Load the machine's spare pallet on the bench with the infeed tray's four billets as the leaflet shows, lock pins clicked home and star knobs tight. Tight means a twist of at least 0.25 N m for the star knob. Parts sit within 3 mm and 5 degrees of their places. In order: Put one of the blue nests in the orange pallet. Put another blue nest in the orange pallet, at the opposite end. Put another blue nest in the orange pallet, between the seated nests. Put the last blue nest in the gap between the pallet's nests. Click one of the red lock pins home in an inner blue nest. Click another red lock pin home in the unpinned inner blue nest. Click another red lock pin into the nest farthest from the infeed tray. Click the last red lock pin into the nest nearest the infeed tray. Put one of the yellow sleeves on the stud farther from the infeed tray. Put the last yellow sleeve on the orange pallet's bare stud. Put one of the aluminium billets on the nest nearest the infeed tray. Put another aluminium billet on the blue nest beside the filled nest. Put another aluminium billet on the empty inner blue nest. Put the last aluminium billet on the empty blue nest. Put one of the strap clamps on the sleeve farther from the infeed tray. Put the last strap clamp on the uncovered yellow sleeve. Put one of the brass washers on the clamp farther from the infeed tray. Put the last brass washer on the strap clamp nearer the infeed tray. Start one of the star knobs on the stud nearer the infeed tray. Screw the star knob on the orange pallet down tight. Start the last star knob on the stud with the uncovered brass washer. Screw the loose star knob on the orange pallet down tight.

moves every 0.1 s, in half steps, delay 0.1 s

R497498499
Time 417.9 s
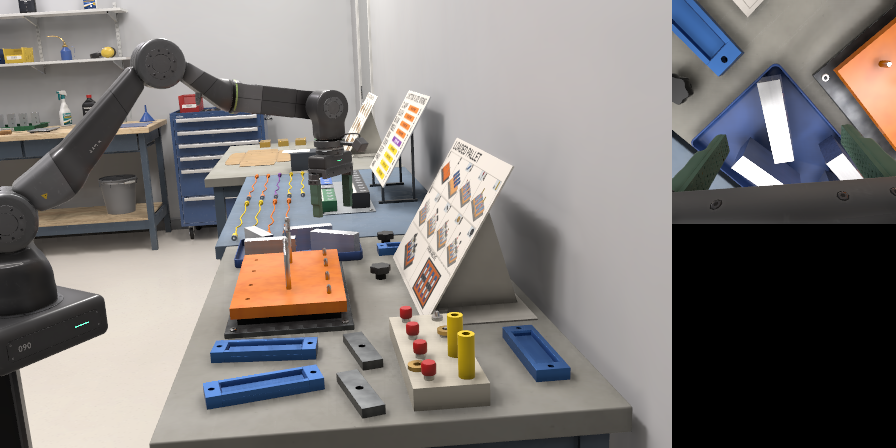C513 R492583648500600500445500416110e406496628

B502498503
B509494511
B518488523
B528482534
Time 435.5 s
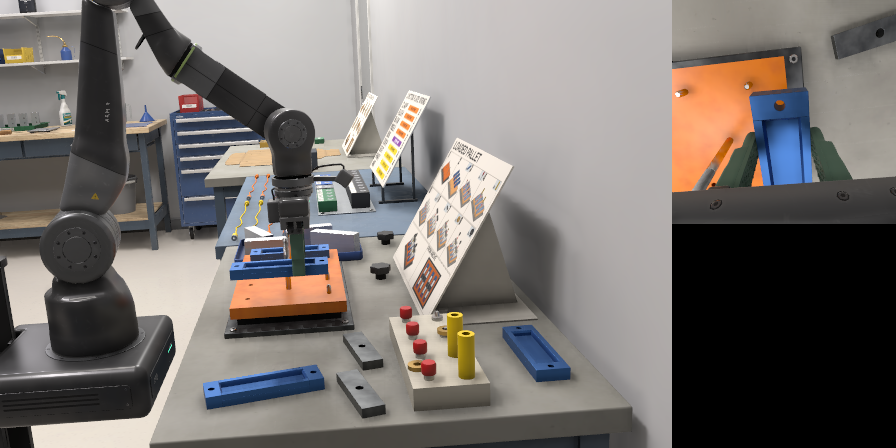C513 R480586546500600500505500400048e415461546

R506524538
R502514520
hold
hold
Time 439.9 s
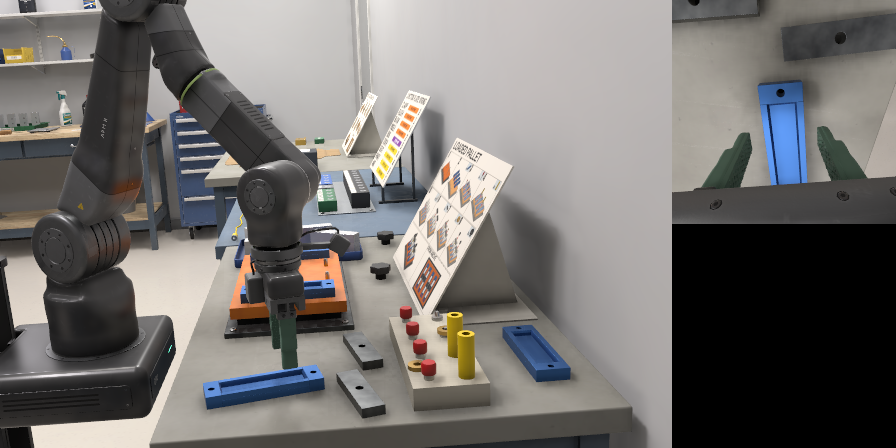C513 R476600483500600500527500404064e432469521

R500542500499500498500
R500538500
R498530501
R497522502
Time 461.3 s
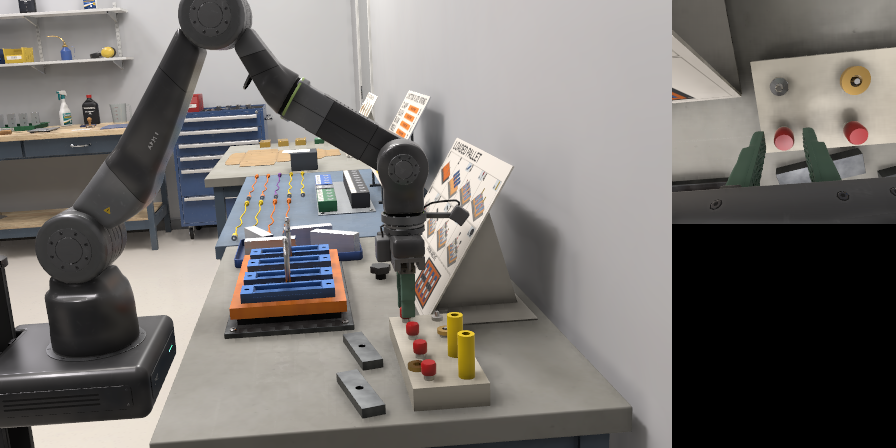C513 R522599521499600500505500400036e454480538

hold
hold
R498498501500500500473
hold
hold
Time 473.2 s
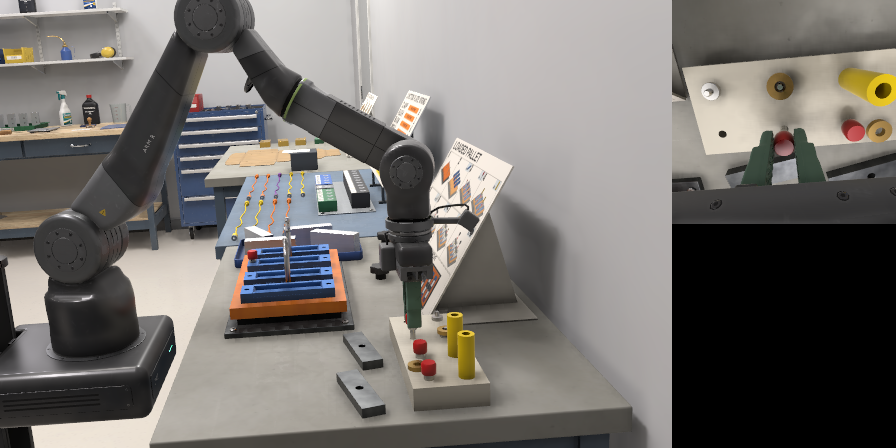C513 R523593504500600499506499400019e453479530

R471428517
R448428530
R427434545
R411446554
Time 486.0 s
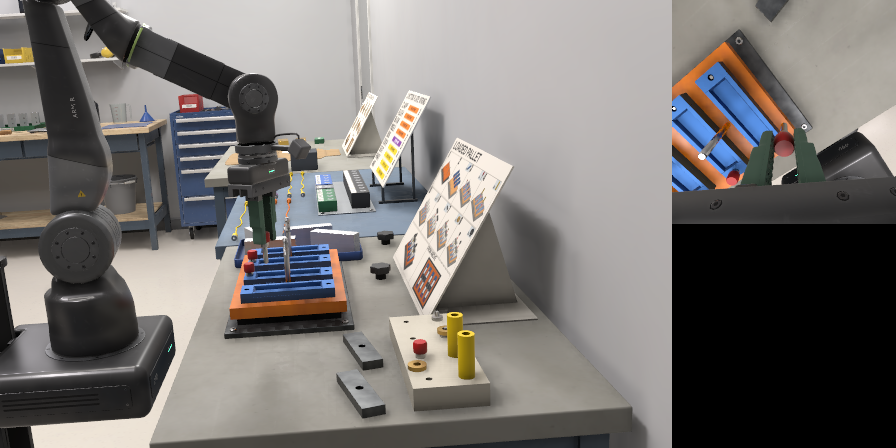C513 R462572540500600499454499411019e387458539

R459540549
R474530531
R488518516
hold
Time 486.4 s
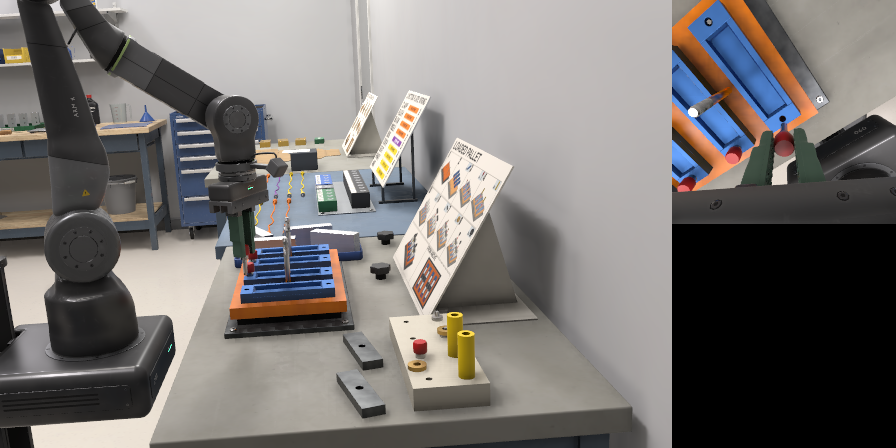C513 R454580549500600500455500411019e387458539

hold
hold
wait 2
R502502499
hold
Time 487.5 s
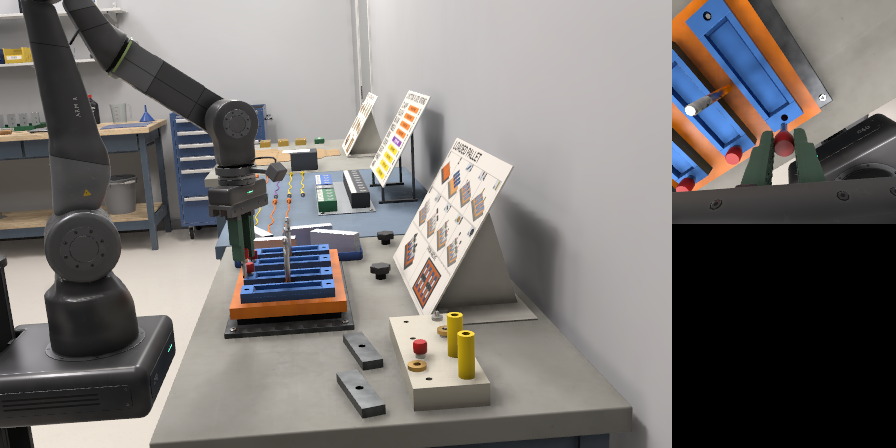C513 R455581550500600500455500411019e389458539

R501516497
R500520500
R500522500
R500520500
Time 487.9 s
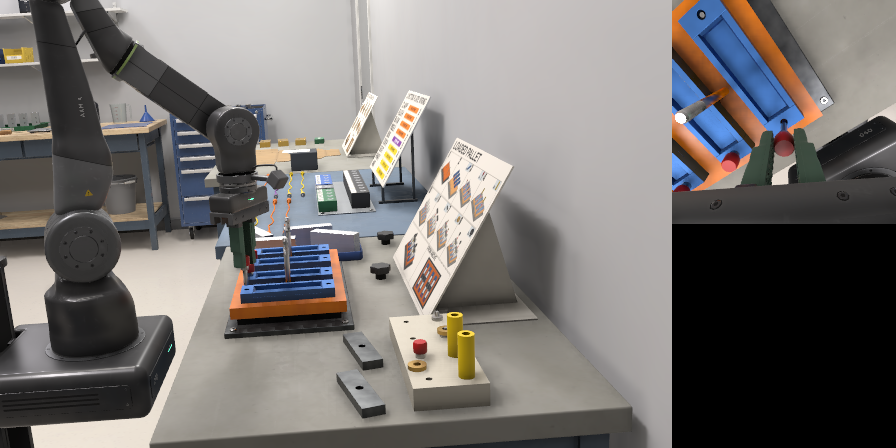C513 R455585549500600500455500411019e392458541

R500520500
R500522500
R500526500
R500526500
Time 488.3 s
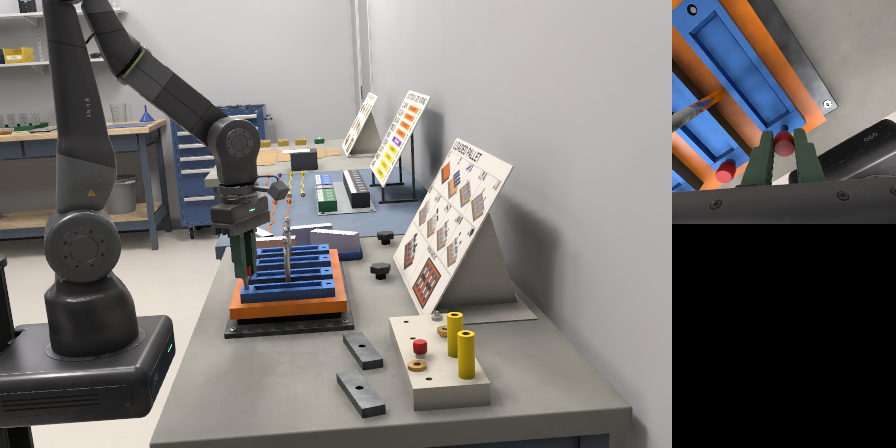C513 R455589549500600500455500411019e397458543

R500526500
R500526500
R500518500
hold
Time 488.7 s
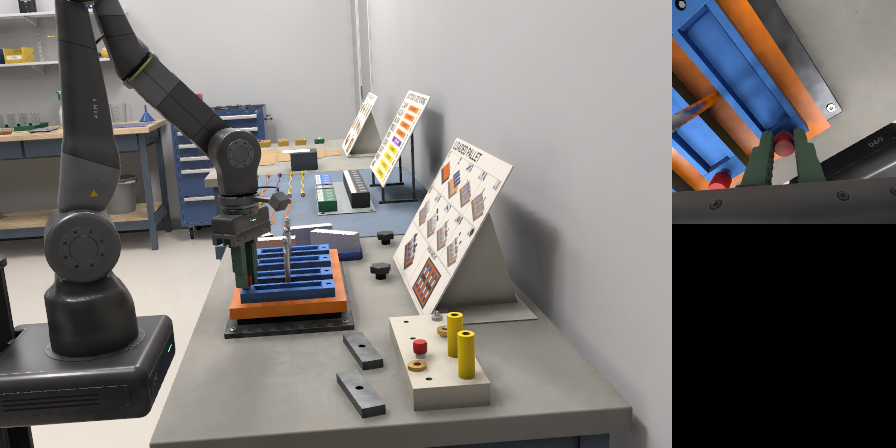C513 R455593549500600500455500411019e401459545

hold
R500502500
R500498500500500500517
R500496500
hold
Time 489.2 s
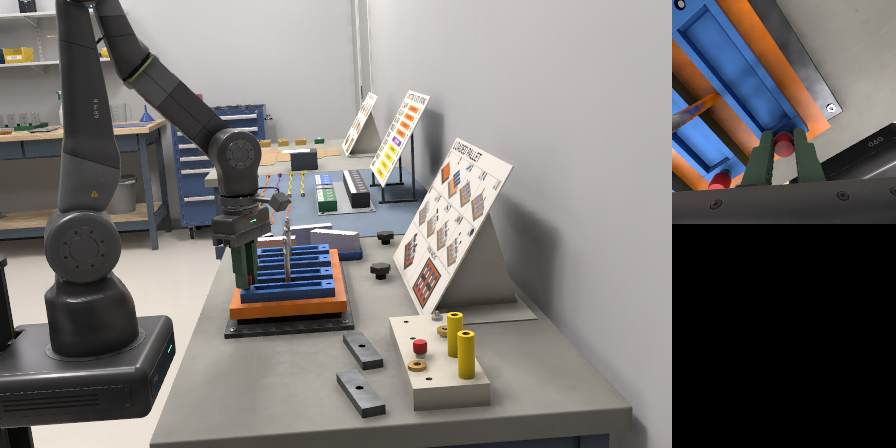C513 R455593549500600500455500411019e401459545

hold
hold
hold
R500496500
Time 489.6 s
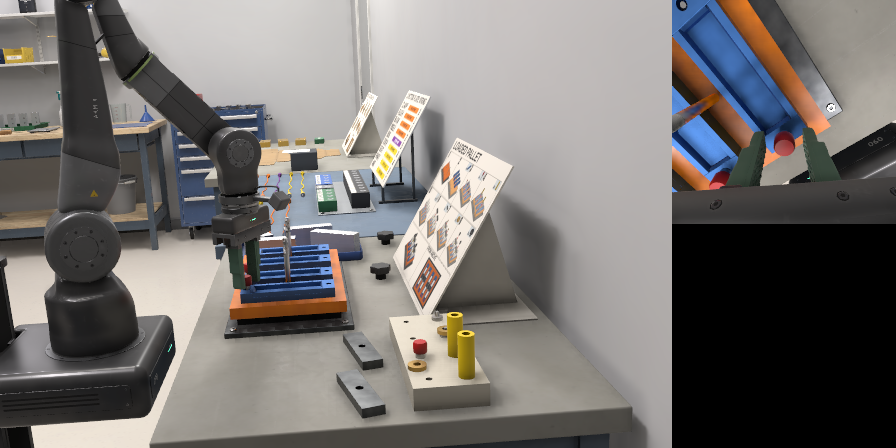C513 R455592549500600500455500411036e401459544

R499482498
R501464497
R514456488
R531458473
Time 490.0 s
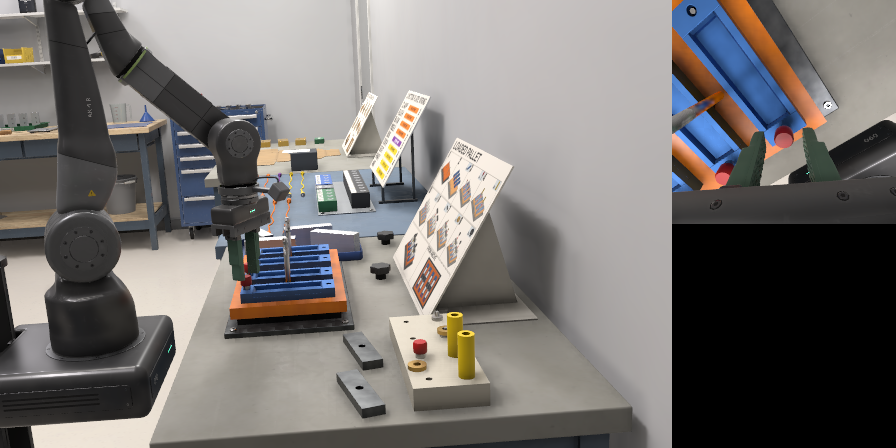C513 R456586548500600500455500411036e395458542

R554462450
R573464435
R583472424
R588478421
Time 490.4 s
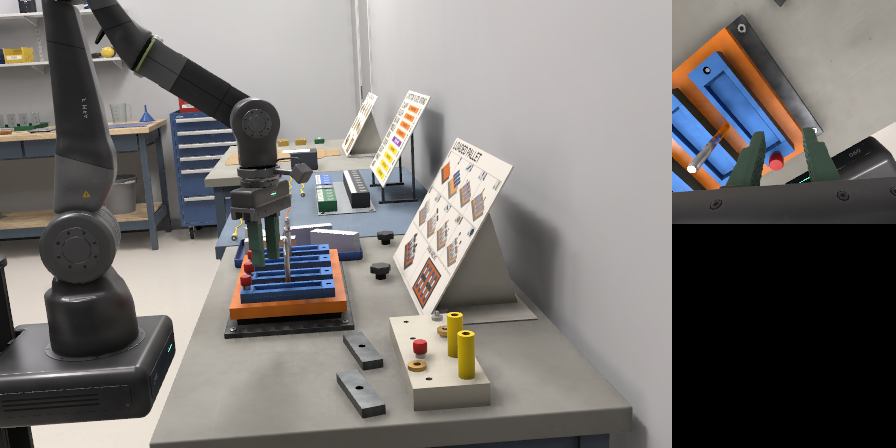C513 R470578536500600501455501411036e401459541

R589486418
R589490418
R591496417
R591498417
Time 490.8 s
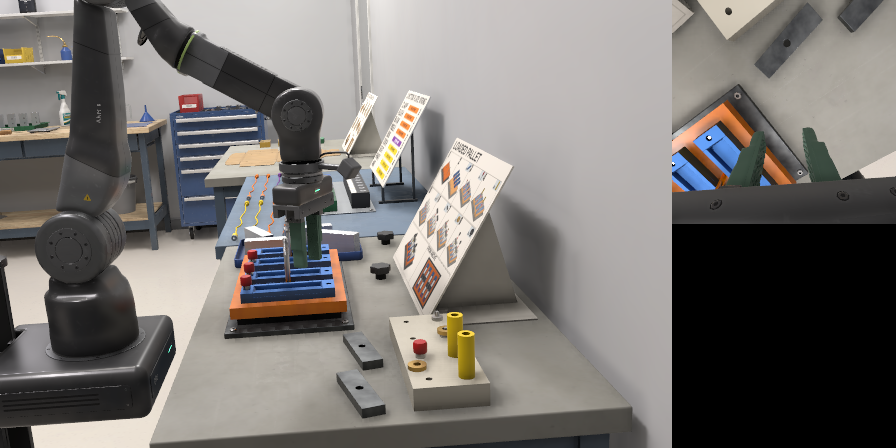C513 R489576518500600501455500411036e418462538

R590504420
R590510420
R587520419
R584528421
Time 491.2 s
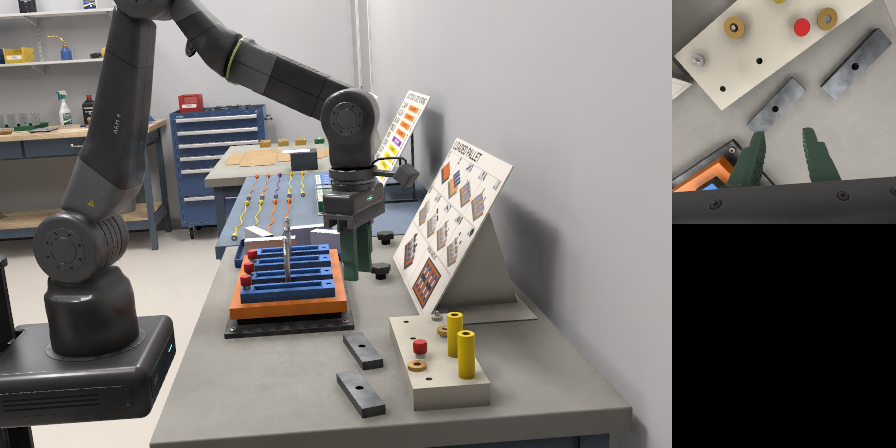C513 R508578501500600500455500411036e436469531

R576538431
R565544441
R546540460
R529528474
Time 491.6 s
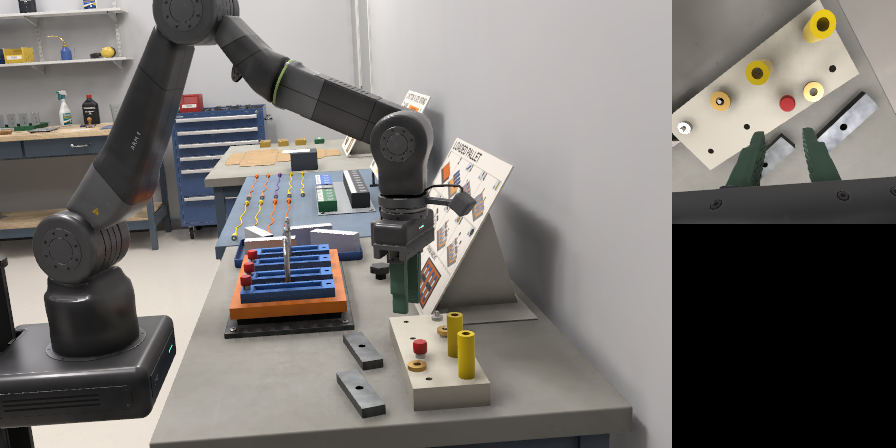C513 R522587487499600500455500411036e451480523

R513514490
hold
hold
hold
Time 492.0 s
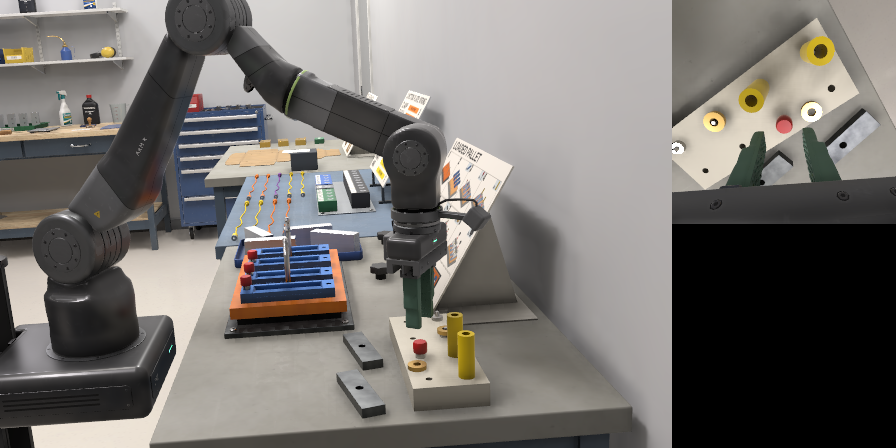C513 R524589486500600500455500411036e454481522

R498498501
hold
hold
R497496502
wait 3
R498480501500498500500
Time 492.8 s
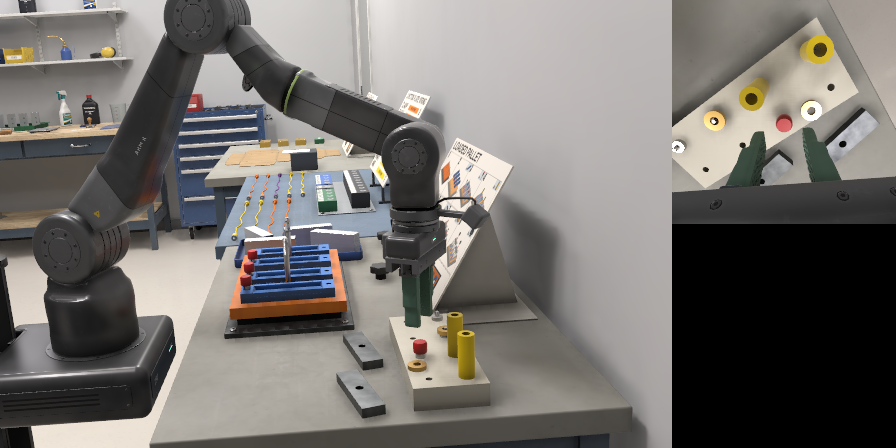C513 R524588486500600500455500411036e453481522

R498458501500492500500
R497438502500476500500
R497430502500458500500
R498432501500446500500
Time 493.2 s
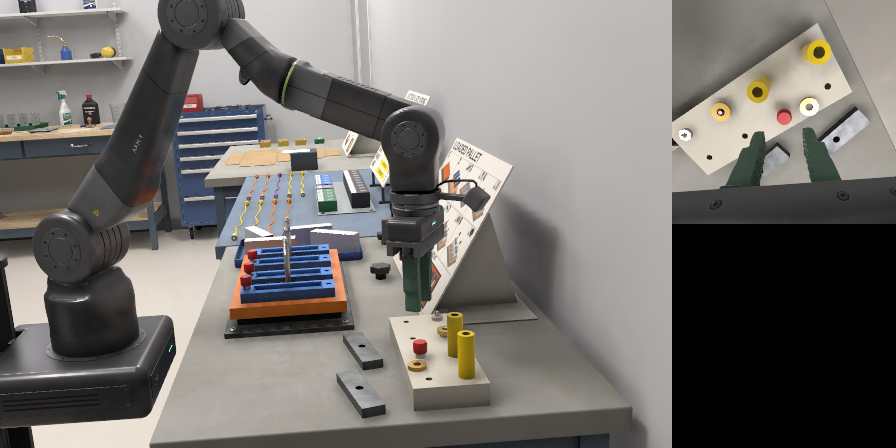C513 R524579486500600500466500406036e449478523

R498444501500440500500
R500460500500438500500
R498478501500438500500
R498498501500438500500
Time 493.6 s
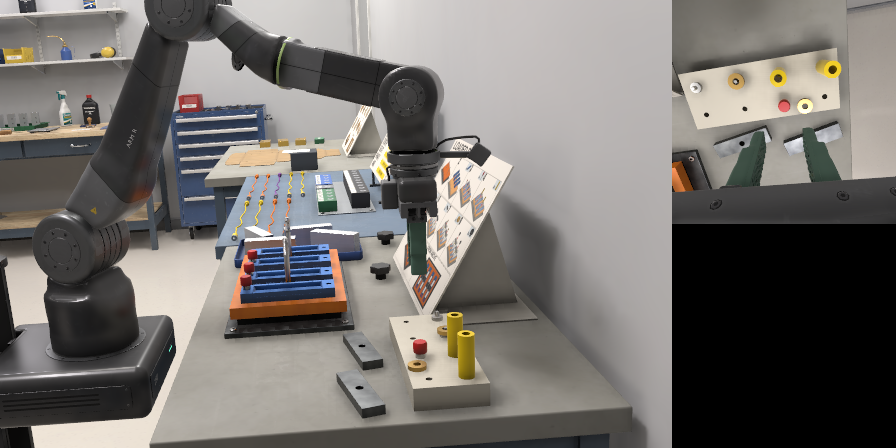C513 R524569486500600500510500401036e446476524

R498516501500438500500
R498536501500438500500
R498550501500438500500
R498564501499444498500
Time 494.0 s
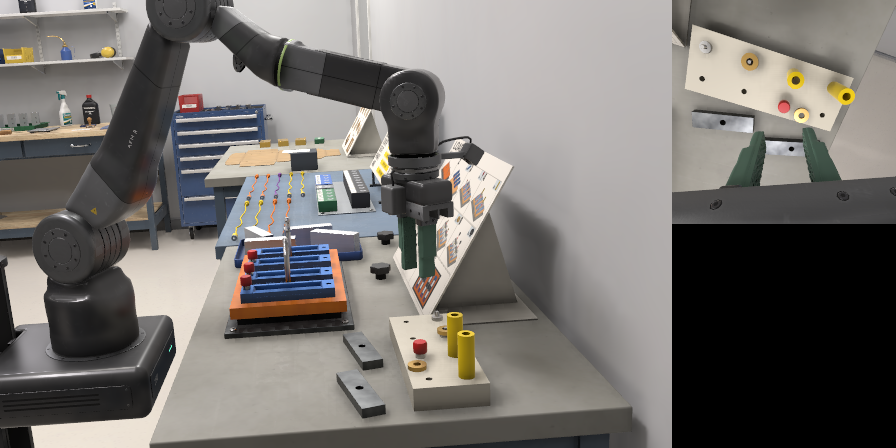C513 R524574486500600500554500416036e449478523

R498568501499454498500
R497558502500474500500
R498540501500490500500
R498520501
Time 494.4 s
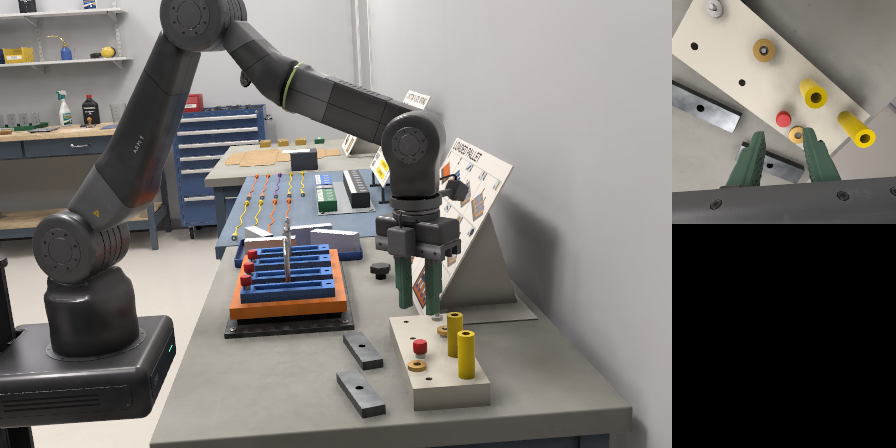C513 R524587486500600500575500433036e453481522

hold
R497498502
hold
R498502501
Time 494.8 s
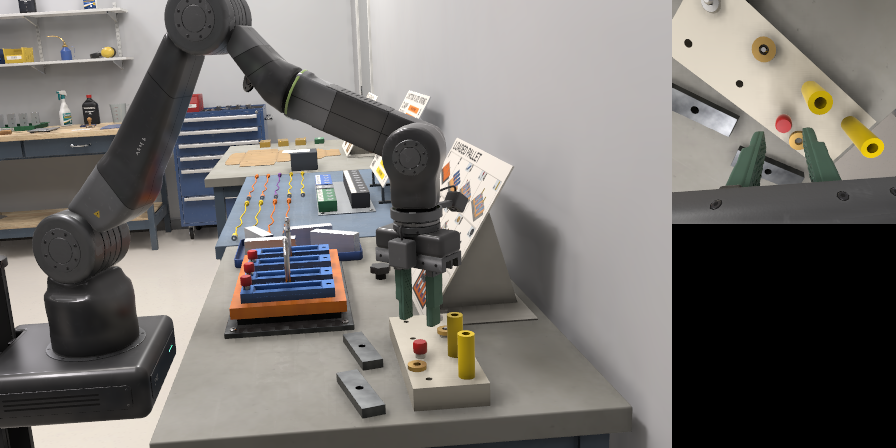C513 R524589486500600500575500434036e453481522

R498518501
R498534501
R498540501497502499500
R498538501
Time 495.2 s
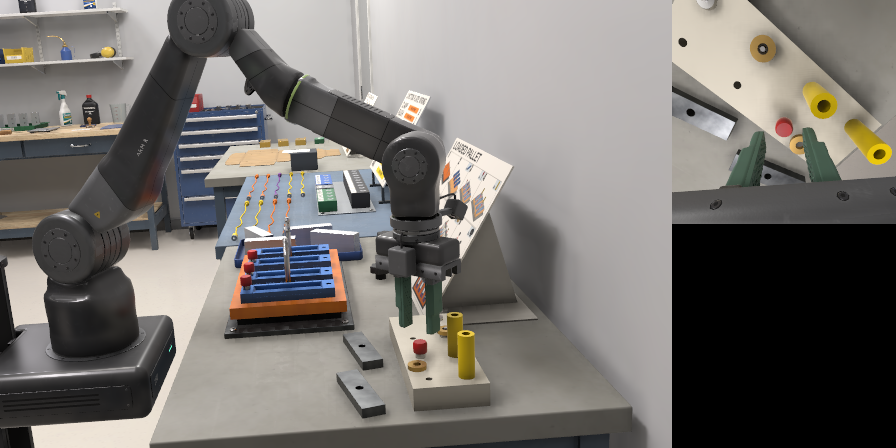C513 R524594486500600500575500434036e456483521

R497530502500500500500
R498522501
R498512501
hold
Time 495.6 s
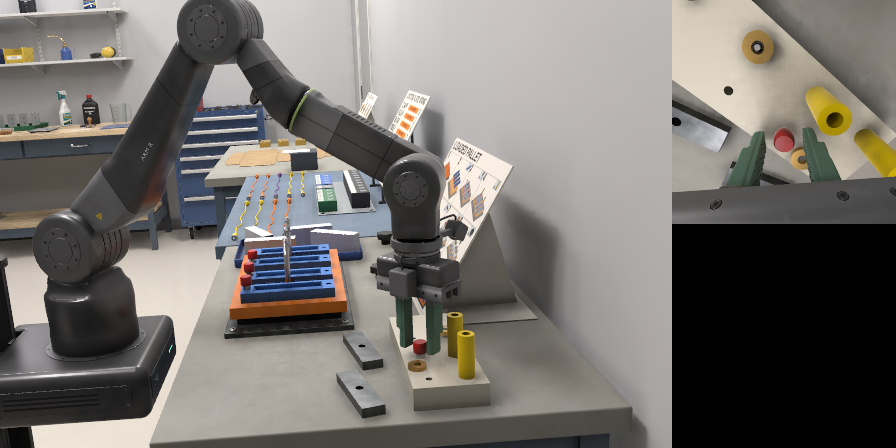C513 R524600486500600500574500433036e458485521

hold
R498498501500500500473
hold
hold
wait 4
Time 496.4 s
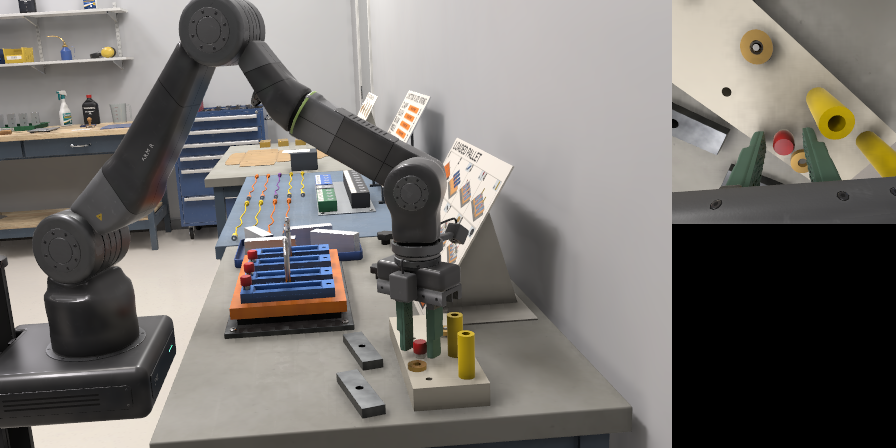C513 R524600486500600500574500433026e458486521

hold
hold
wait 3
R498478501
R497458502
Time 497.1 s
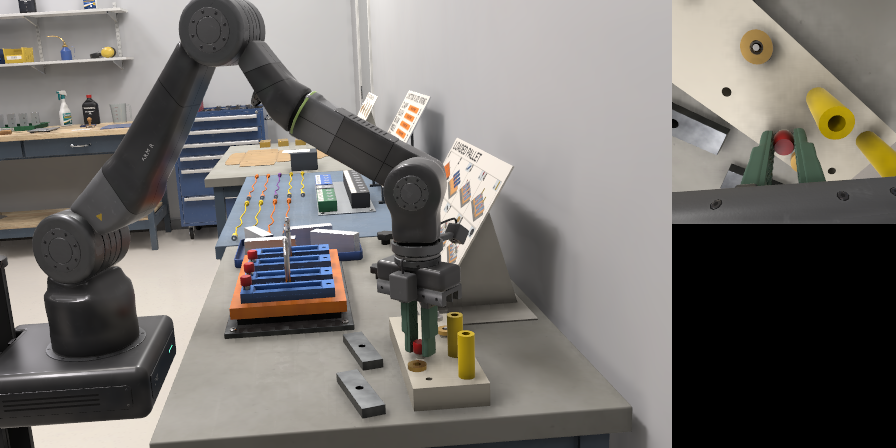C513 R524599486500600500574500433019e458485521

R496440505
R495434507
R487430521
R476430539
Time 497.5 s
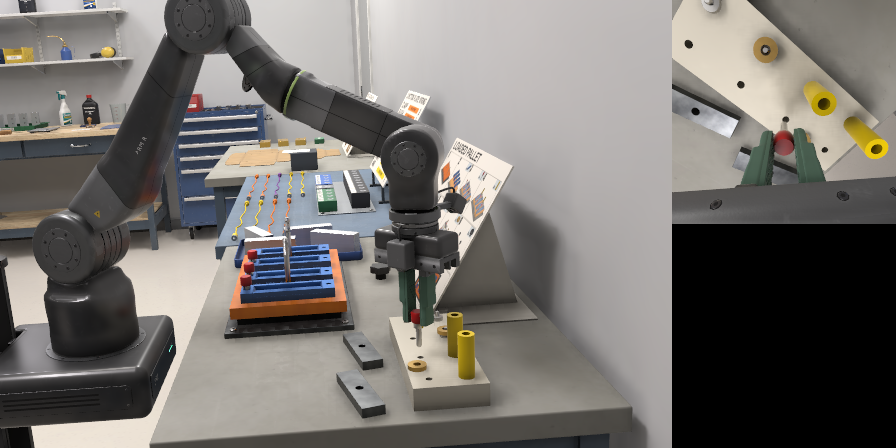C513 R523586488500600500574500433019e451479523

R463436560
R454446575500502500500
R445456589500506500500
R440466600500506500500
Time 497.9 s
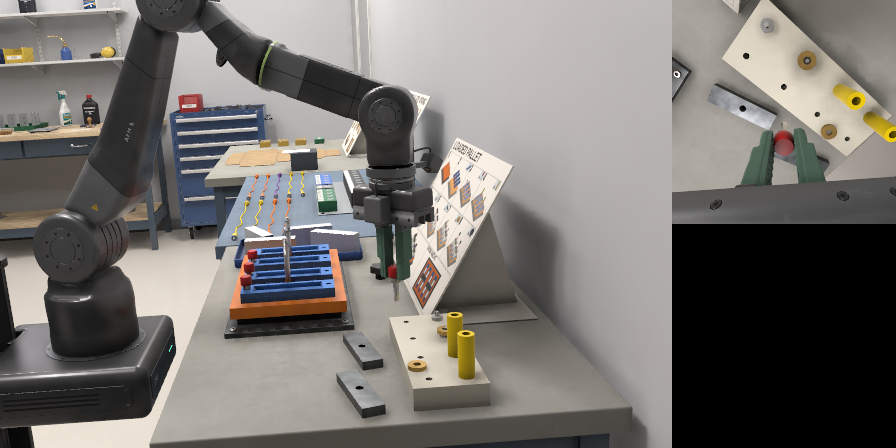C513 R514574503500600499573499432019e438470532

R437474603501506502500
R437480603501508502500
R437486603500508500500
R436490604500508500500
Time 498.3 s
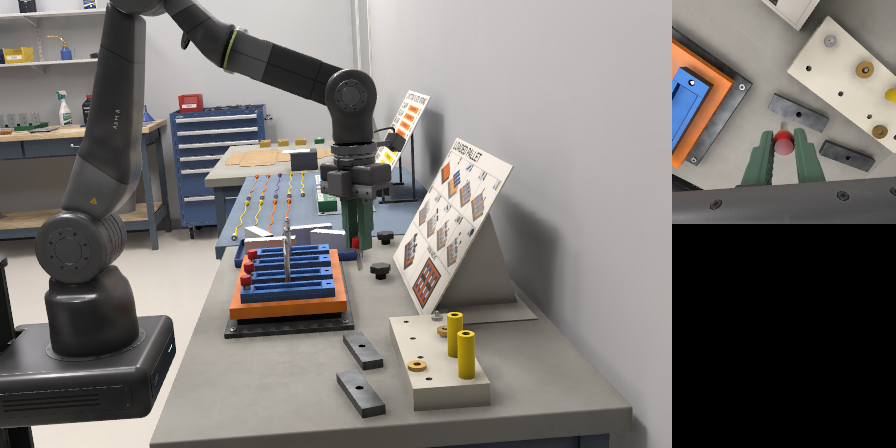C513 R501570525500600499569499428019e423464540

R436494604503508501500
R438496605503506501500
R438498605502506499500
R437500606500508500500
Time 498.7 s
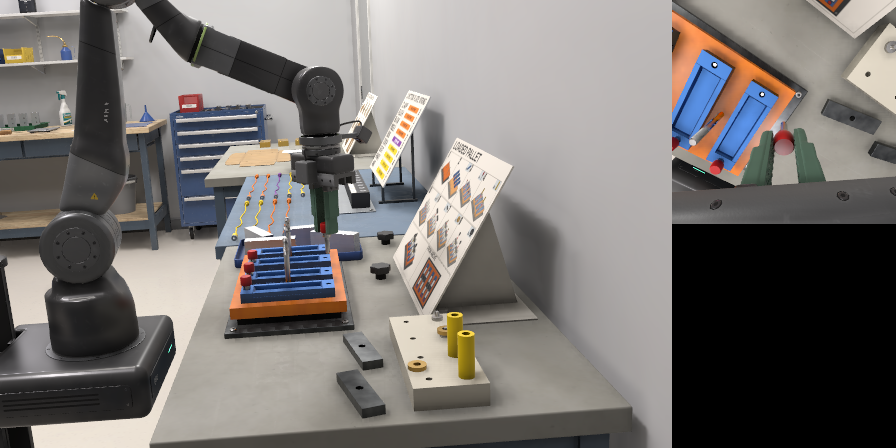C513 R488569548501600499566499425019e410460545

R436502604501508502500
R438502605503508501500
R438504605503508501500
R438506605503506501500
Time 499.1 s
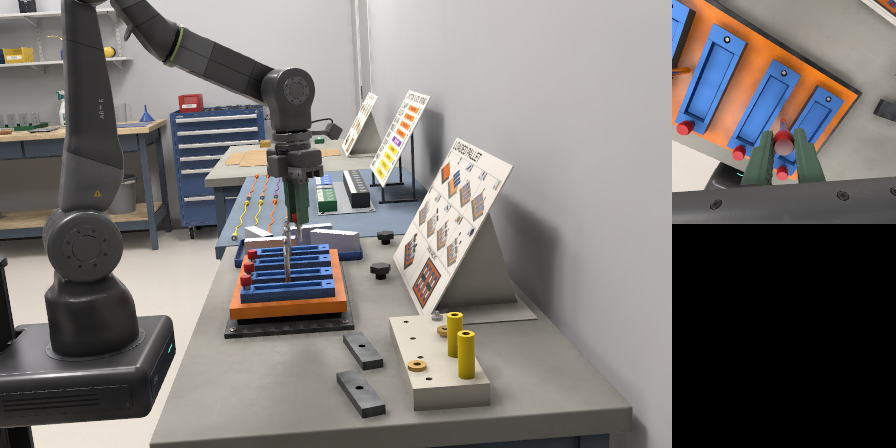C513 R475569570500600499561499421019e402459547

R440510604503506501500
R438512605501508502500
R438516605501508502500
R442520603503506501500
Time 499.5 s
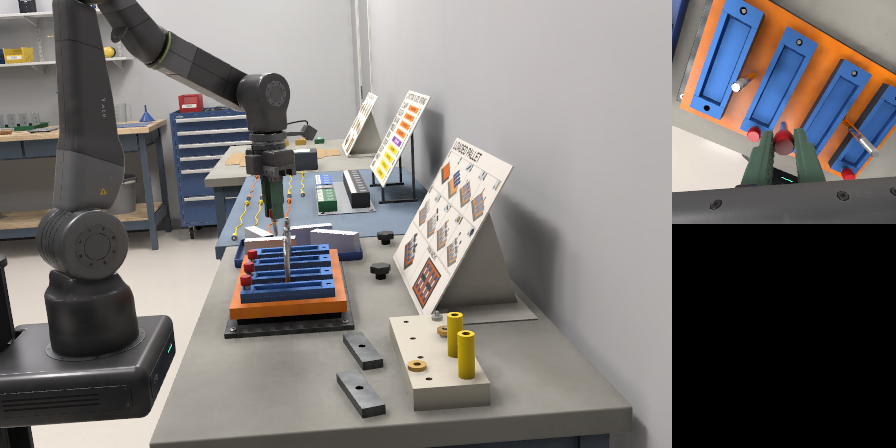C513 R462572593500600498557499418019e400459551

R446528594503504501500
R450534582
R465532559
R480526537
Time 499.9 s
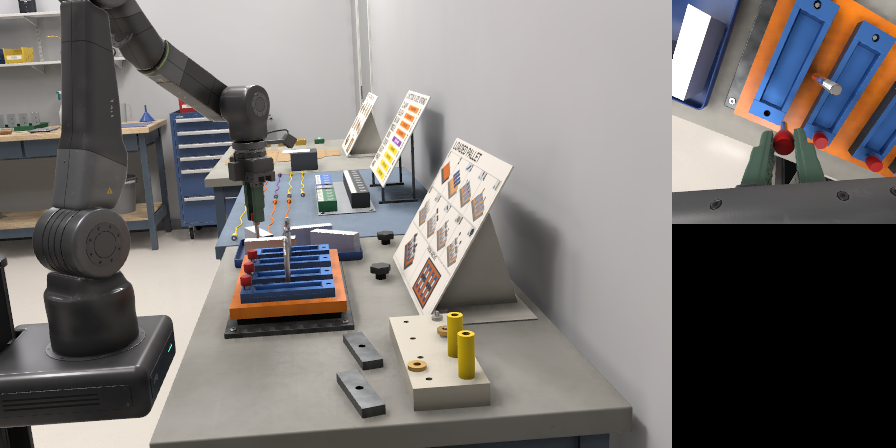C513 R452578610500600499555499417019e401461560

R492516518
hold
R499500498500502500500
hold
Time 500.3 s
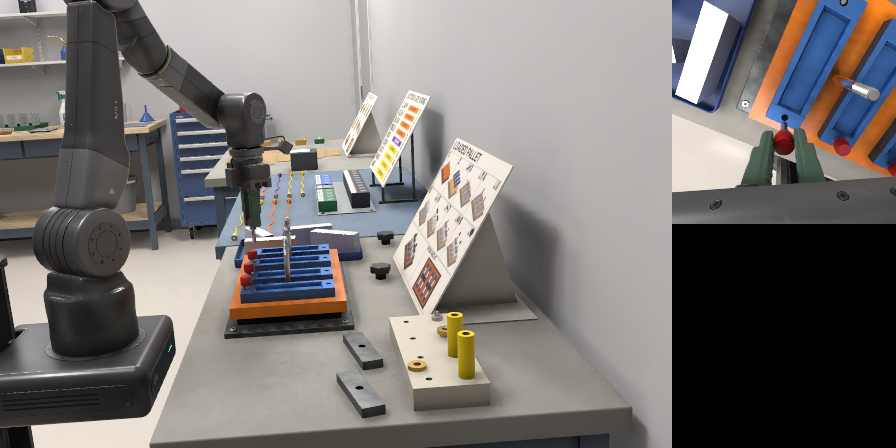C513 R451580612500600499555499416019e402461562

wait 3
R501500497
R502500496
hold
R501500497
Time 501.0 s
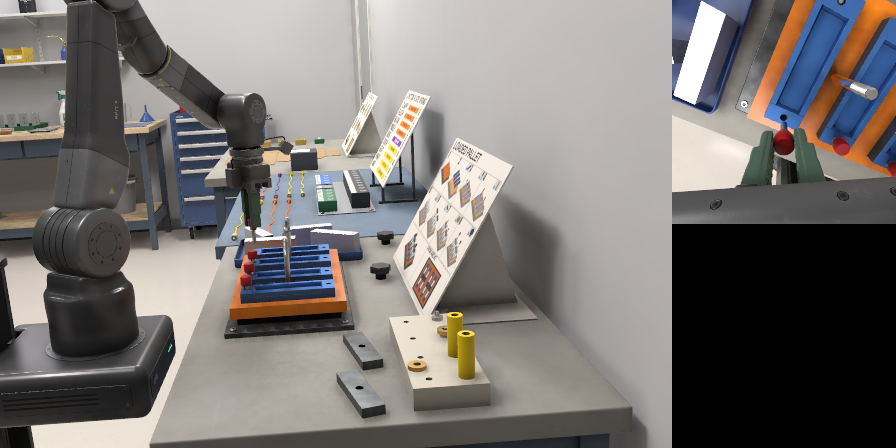C513 R451581612500600499554499416019e402461562

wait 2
R499510498
R497520499
R498524501
R500520500
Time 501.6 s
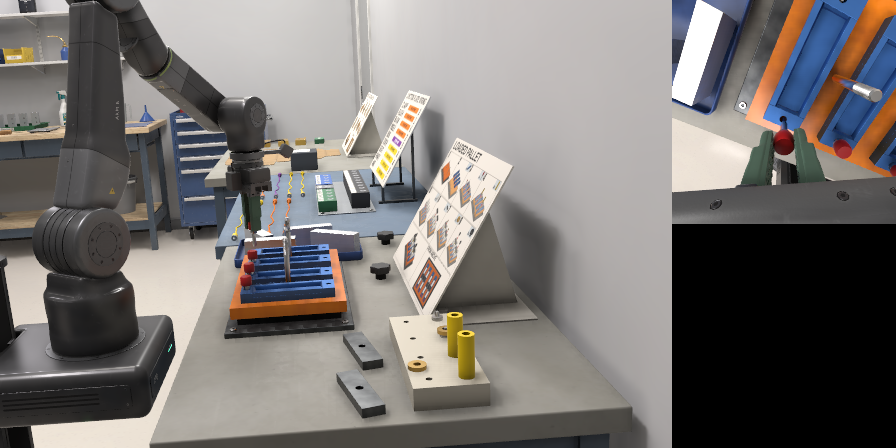C513 R451584612500600499554499416019e404462565

R501522497
R500524496
R501524497
R499526498
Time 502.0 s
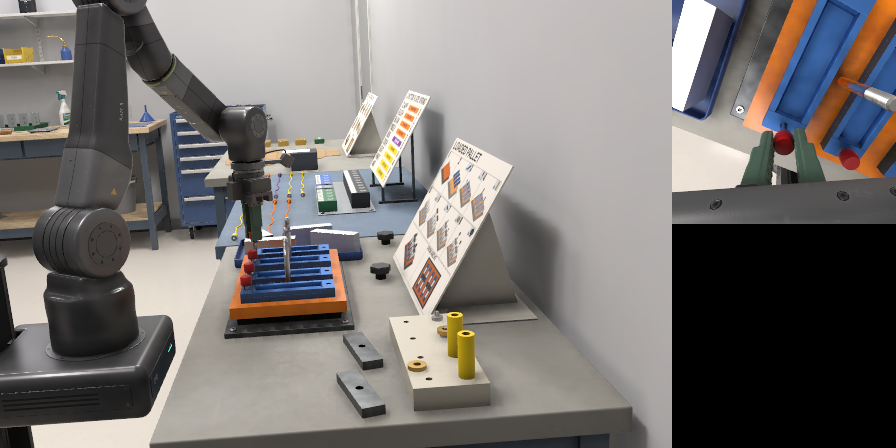C513 R451589612500600499554499416019e406463568

R499526498
R499526498
R499518498
R499510498
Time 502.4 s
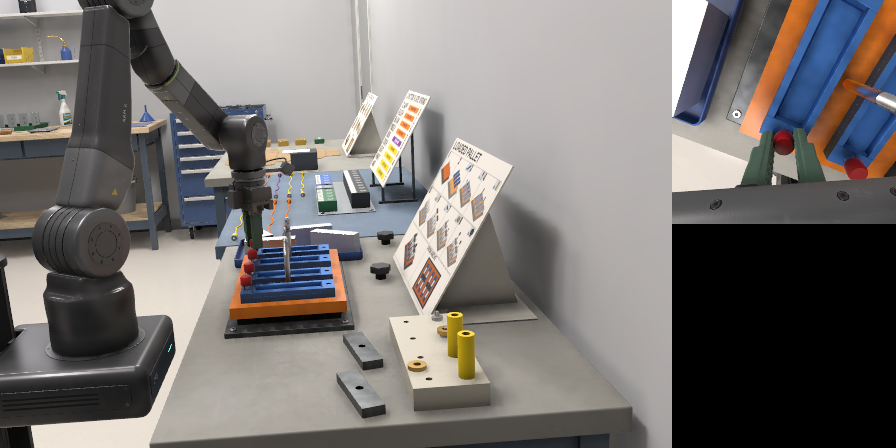C513 R451593612500600499554499416019e407464570

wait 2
R499502498
R499498498500500500519
hold
R499496498
hold
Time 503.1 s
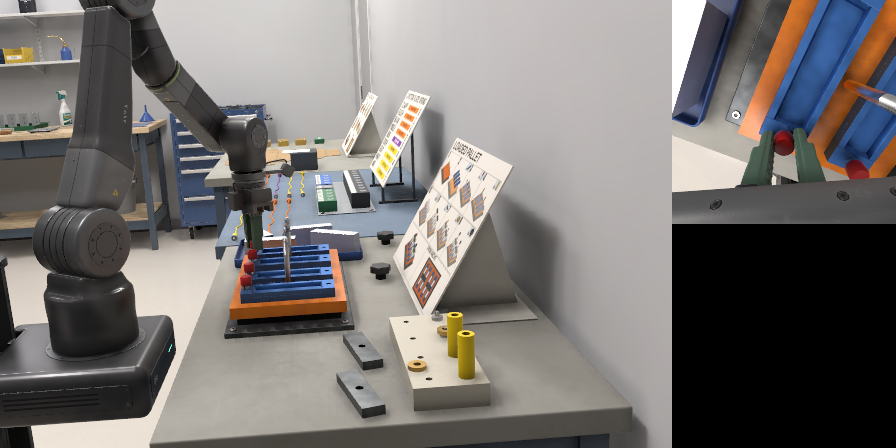C513 R451593612500600499554499416037e407464570

hold
hold
R499496498
R501480497
R501462495
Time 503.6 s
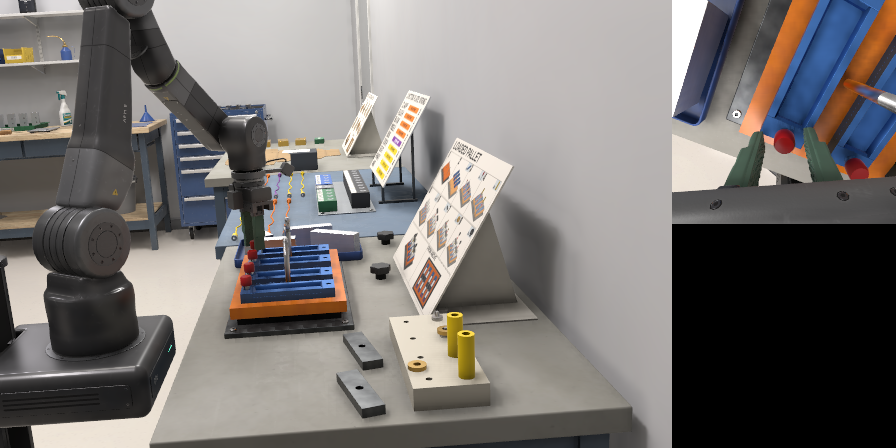C513 R451591612500600499554499416038e406464569

R511452480
R524448461
R539448436
R552450414
